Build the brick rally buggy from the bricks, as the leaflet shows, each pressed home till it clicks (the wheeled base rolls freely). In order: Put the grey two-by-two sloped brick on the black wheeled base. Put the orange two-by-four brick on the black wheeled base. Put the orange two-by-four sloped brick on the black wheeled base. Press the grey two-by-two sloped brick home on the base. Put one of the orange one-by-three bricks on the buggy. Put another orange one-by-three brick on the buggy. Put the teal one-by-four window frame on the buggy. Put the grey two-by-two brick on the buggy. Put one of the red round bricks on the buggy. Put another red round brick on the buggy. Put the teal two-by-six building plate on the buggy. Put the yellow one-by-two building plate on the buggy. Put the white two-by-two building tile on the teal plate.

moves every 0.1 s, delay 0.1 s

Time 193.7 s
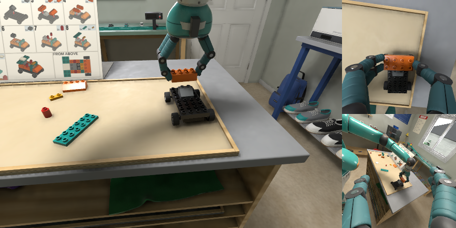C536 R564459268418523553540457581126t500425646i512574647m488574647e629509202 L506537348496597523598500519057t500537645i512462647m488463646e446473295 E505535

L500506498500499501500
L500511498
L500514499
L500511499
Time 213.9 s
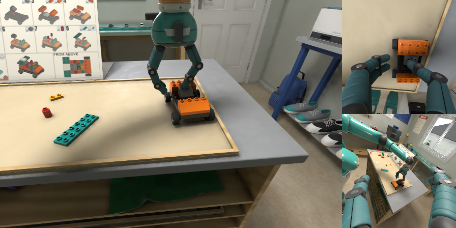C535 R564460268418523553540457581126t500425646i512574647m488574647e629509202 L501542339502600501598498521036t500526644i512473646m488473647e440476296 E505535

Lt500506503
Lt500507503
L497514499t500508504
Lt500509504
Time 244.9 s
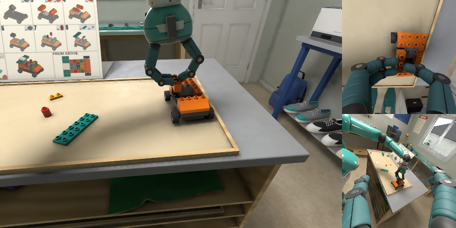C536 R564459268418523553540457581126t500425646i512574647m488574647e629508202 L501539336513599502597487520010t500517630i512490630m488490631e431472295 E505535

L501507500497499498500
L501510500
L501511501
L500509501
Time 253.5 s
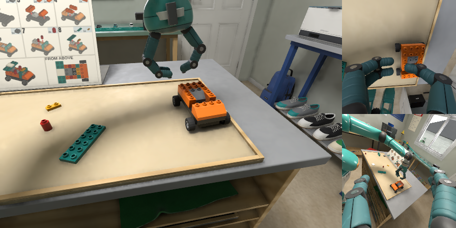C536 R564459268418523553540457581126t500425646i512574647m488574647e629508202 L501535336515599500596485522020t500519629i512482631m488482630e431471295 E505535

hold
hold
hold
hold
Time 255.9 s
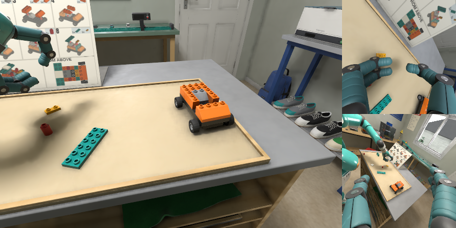C536 R564459268418523553540457581126t500425646i512574647m488574647e629508202 L426532331501577563552446566026t500522629i512479631m488479630e369464256 E505535

L439501490500482501500
L438501488501482501500
L442502483500482500500
L446503475497482498500
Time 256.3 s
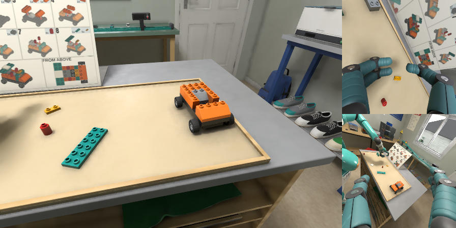C536 R564459268418523553540457581126t500425646i512574647m488574647e629508202 L396532325482577561531446578026t500522629i512479631m488479630e363454240 E505535

L447503474490481495500
L447503481483482492500
L450504489479483489500
L456504494478485486500
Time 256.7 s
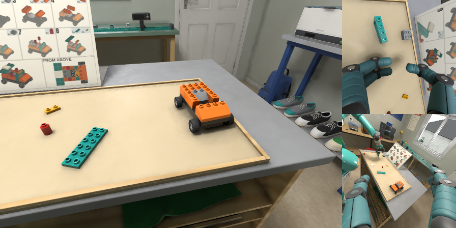C536 R564459268418523553540457581126t500425646i512574647m488574647e629508202 L375534316477588541506459591026t500522629i512479631m488479630e362447233 E505535

L462505496478487485500
L470507497479489485500
L478510498482492487500
L487514499488495491500
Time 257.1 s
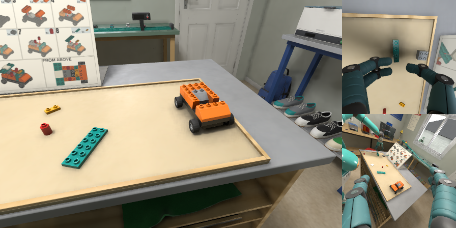C536 R564459268418523553540458581126t500425646i512574647m488574647e629508202 L360537313496600506481493598026t500522629i512479631m488479630e363453240 E505535

L493513499494498496500
L497509499
L499504499499500500500
L499502500
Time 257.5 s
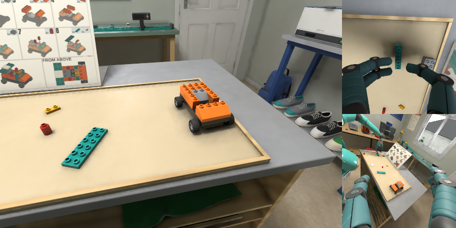C536 R564459268418523553540457581126t500425646i512574647m488574647e629508202 L358541313500600500479500598026t500522629i512479631m488479630e364457243 E505535

hold
hold
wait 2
L500506499e501498501
L500512498
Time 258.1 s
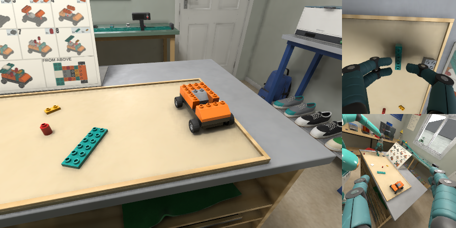C536 R564459268418523553540457581126t500425646i512574647m488574647e629508202 L358541313500600500479500598026t500522629i512479631m488479630e364457244 E505535

L500514498
L500514498500499500500
L500510500
L500506500
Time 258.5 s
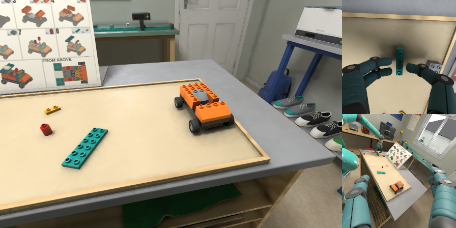C536 R564459268418523553540458581126t500425646i512574647m488574647e629508202 L358547312500600500479500598026t500522629i512479631m488479630e364459245 E505535

L500503500
hold
Lt500495500i500504500m500504500
Li500505500m500505500
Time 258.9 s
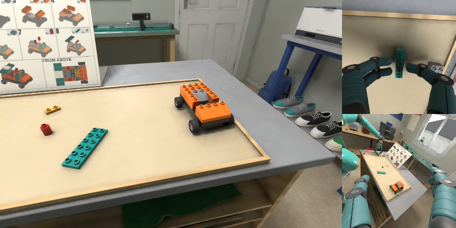C536 R564459268418523553540458581126t500425646i512574647m488574647e629508202 L358549312500600500478500598026t500522629i512479631m488479630e364459245 E505535

Li500505500m500505500
Lt500497500i500505500m500505500
Li500505500m500505500
Lt500497500i500505500m500505500
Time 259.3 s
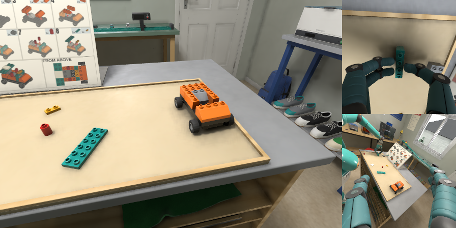C536 R564459268418523553540457581126t500425646i512574647m488574647e629508202 L358549312500600500478500598016t500517629i512484631m488485630e364459245 E505535

Lt500497500i500505500m500505500
Lt500501500i500505500m500501500
Lt500499499i500501499m500501499
hold
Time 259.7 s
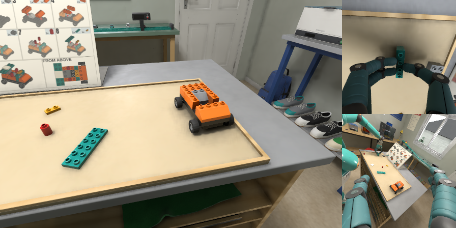C536 R564459268418523553540457581126t500425646i512574647m488574647e629508202 L358548312500600500478500598011t500516630i512488631m488488631e364459245 E505535

Lt500497499i500501499m500502499
hold
hold
L500497500
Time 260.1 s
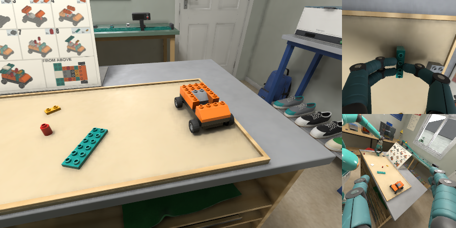C536 R564459268418523553540458581126t500425646i512574647m488574647e629508202 L358549312500600500478500598011t500516629i512488631m488488630e364459245 E505535

L501492500501500500500
L504483500503500502500
L508475500505500504500
L517476501509500507500
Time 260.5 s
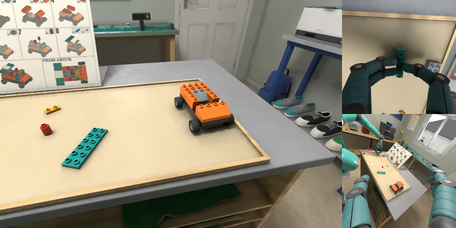C536 R564459268418523553540458581126t500425646i512574647m488574647e629508202 L358545312498600502478498598010t500516629i512489631m488489630e364457243 E505535

L526482501514500509500
L534487500516500509500
L539490500517499508500
L545492501517499506500
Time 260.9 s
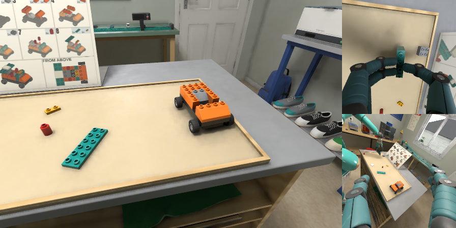C536 R564459268418523553540457581126t500425646i512574647m488574647e629508202 L369536313486597520480478595010t500516629i512489631m488489630e362449235 E505535

L551494502517500503500
L556495506514501499500
L560495511510501496500
L561496516507500494500
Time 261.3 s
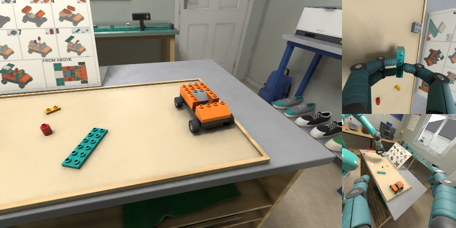C536 R564459268418523553540457581126t500425646i512574647m488574647e629508202 L390534315481589542482455587010t500516629i512489631m488489630e363449236 E505535

L562497519505501492500e510522536
L562497517503502492500
L563498513502502492500
L564497509503501491500
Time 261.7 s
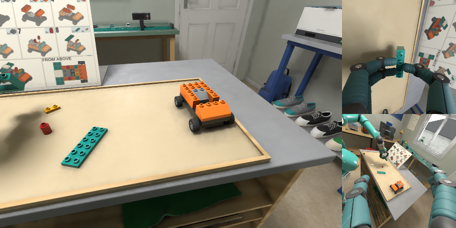C536 R564459268418523553540458581126t500425646i512574647m488574647e629508202 L417532322491587549478450584010t500516629i512489631m488489630e367458251 E505535

L564499506503501491500e524523536
L564499503503502491500e527522534
L564499501503502491500e530523532
L563501497503502490500e531525529
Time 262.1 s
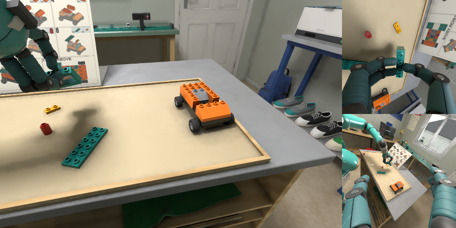C536 R564459268418523553540457581126t500425646i512574647m488574647e629508202 L446531325503585553474450582010t500516629i512489631m488489630e377469266 E505535

L563500494503502490500e533524527
L562500489500502491500e537522527
L559499487496502493500e541517526
L557500493490501496500e548510527
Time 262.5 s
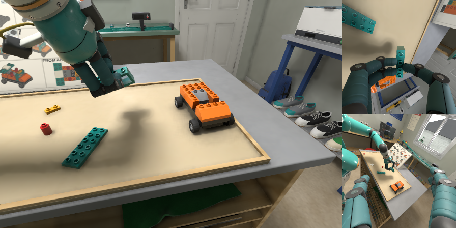C536 R564459268418523553540458581126t500425646i512574647m488574647e629508202 L477531322517583554469453582010t500516629i512489631m488489630e396481282 E505535

L556500501486500500500e555503527
L553500504483500503500
L548501504483500505500
L542501504483500507500
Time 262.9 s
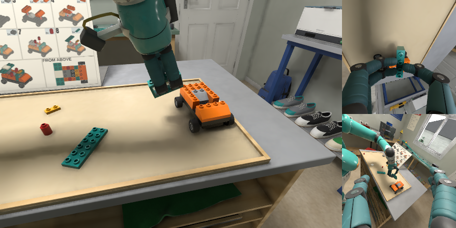C536 R564459268418523553540457581126t500425646i512574647m488574647e629508202 L498532322517591538468469590010t500516629i512489631m488489630e415482290 E505535

L536501503484500509500
L530501503486500509500
L522503502488499508500
L513503502491499506500
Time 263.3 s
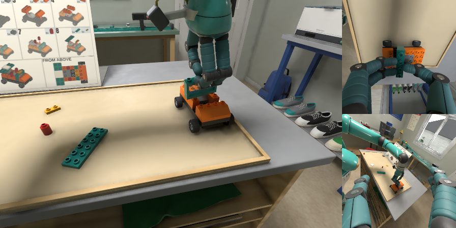C536 R564459268418523553540458581126t500425646i512574647m488574647e629508202 L514532323506599514471488595010t500516629i512489631m488489630e440479295 E505535

L509503502494500504500
L504503501
L501502500500500501500
L500501500
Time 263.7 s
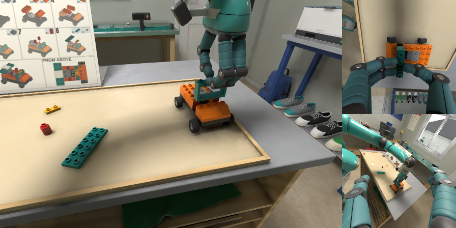C536 R564459268418523553540458581126t500425646i512574647m488574647e629508202 L519534323499600504471496596010t500516629i512489631m488489630e450478295 E505535

hold
hold
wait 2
L500503501496499500500
L499505502494499501500
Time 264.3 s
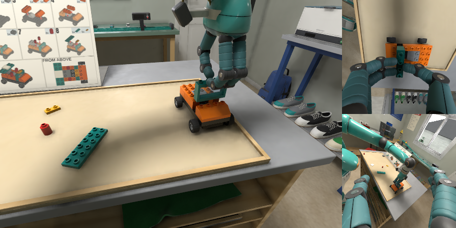C536 R564459268418523553540457581126t500425646i512574647m488574647e629508202 L519534323499600505471495595010t500516630i512489631m488489630e450478294 E505535

L499505502496499501500
L500502501
Lt500497498i500502499m500501500
hold
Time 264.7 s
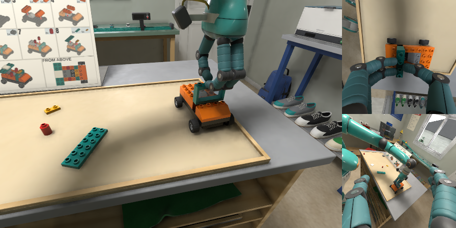C536 R564459268418523553540458581126t500425646i512574647m488574647e629508202 L518536324498600499469500595010t500516630i512489631m488489630e452479294 E505535

hold
hold
hold
L500500500498500498500
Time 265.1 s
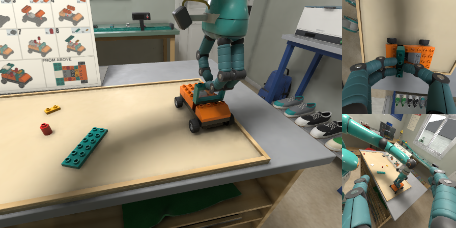C536 R564459268418523553540457581126t500425646i512574647m488574647e629508202 L519536324498600499469500595010t500515629i512489631m488489631e452479294 E505535

L499500501496500497500
L499500501
hold
hold
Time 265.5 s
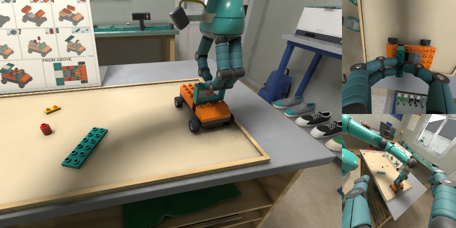C536 R564459268418523553540458581126t500425646i512574647m488574647e629508202 L518536324501600496469504595010t500515629i512489631m488489631e451479294 E505535

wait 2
L500501500499500500500
L500501500499499499500
L500502500
L500503500
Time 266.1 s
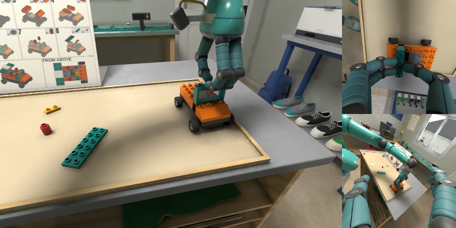C536 R564459268418523553540458581126t500425646i512574647m488574647e629508202 L518536324501600495469505595010t500515629i512489631m488489631e451479294 E505535

hold
hold
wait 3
L500503500499501500500
L500506500
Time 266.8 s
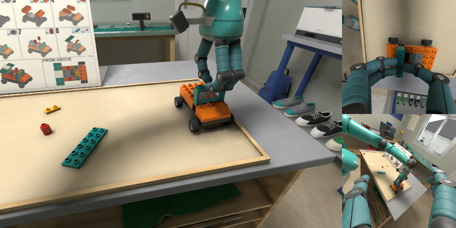C536 R564459268418523553540457581126t500425646i512574647m488574647e629508202 L519537324502600495469505595010t500515629i512489631m488489631e451480294 E505535

L500507500
L500505500
L500504500
hold
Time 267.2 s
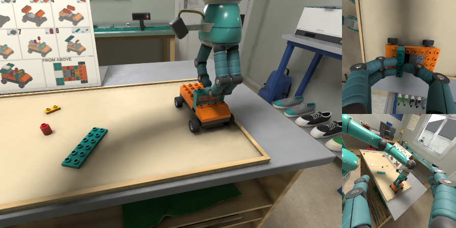C536 R564459268418523553540458581126t500425646i512574647m488574647e629508202 L518539324502600494470506595010t500515629i512489631m488488631e452481294 E505535

L501502500
hold
L499501500
L498501500
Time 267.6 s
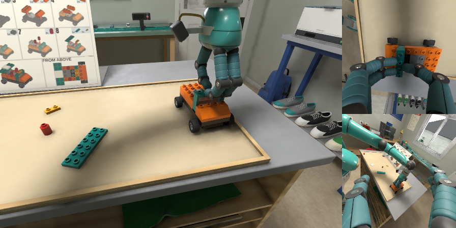C536 R564459268418523553540457581126t500425646i512574647m488574647e629508202 L519540324502600494470506595010t500515629i512488631m488488631e452481294 E505535

L499501500
hold
hold
L500503500t500498500m500503499
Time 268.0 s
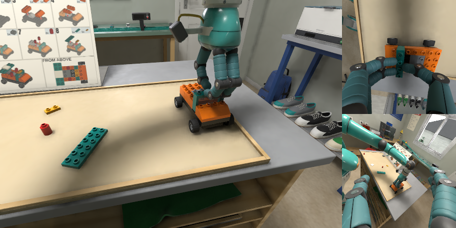C536 R564459268418523553540457581126t500425646i512574647m488574647e629508202 L518540324502600494469506595010t500515629i512488631m488488631e451482294 E505535

L500505500
L500506500
L500507500
L500508500
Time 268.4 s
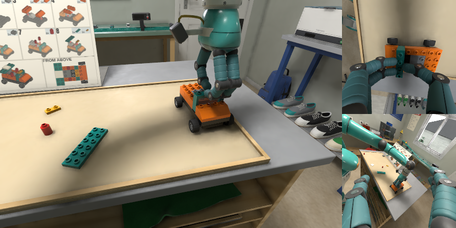C536 R564459268418523553540457581126t500425646i512574647m488574647e629508202 L519540324502600494470506595010t500515629i512488631m488489631e452482294 E505535

hold
L499507500
hold
L500507500
